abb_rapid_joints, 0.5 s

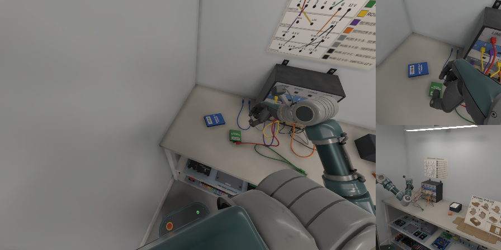R joints -35 41 55 131 65 -81 50, 339 -399 185, 21 47 -86, 75 -63 -17, 16, tips 17 25 106, 17 69 108, 6 44 75, -10 40 66, -22 39 60. Torso joints 721. Base. Camera 117 -32 632, 54 -21 -82, -37 -93 0
MoveAbsJ [-35.3,41.3,55.4,131.1,64.7,-81.1,50.4], vmax, fine, tool0;
g_MoveTo 15.8;
Set_thumb [17.3,25.4,106.4];
Set_index [17.3,68.7,107.9];
Set_middle [6.3,43.6,74.6];
Set_ring [-9.8,40.2,65.8];
Set_little [-21.7,39.3,59.8];
Set_torso [721.2];
Set_base [0.0,0.0,0.0];

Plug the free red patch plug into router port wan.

MoveAbsJ [-39.5,27.5,50.7,128.0,57.7,-66.9,34.9], vmax, fine, tool0;
g_MoveTo 14.8;
Set_thumb [17.3,26.4,106.4];
Set_index [17.3,67.7,108.0];
Set_middle [6.3,43.6,74.7];
Set_ring [-9.8,40.4,65.2];
Set_little [-21.6,39.3,59.9];
Set_base [0.1,-0.1,0.0];
